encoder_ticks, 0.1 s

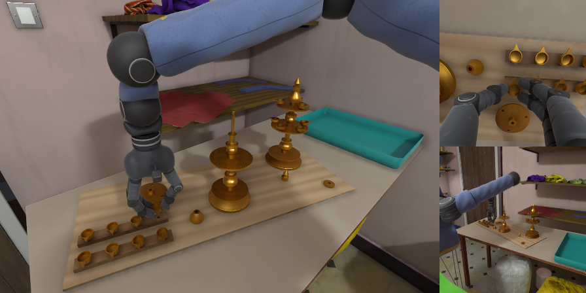R joints 110 16 -112 104 -70 15 97, 718 37 66, 0 0 -100, 17 98 0, 18, tips 0 -21 177, 15 20 179, -15 20 178. Torso joints 571. Camera 282 136 478, 73 -48 -49, -55 -84 2
3305,2229,776,3228,1254,2221,3149,18,0,-21,177,15,20,179,-15,20,178,571

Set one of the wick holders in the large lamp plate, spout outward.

3330,2245,781,3246,1246,2240,3150,4,0,-15,175,15,15,177,-15,16,176,572
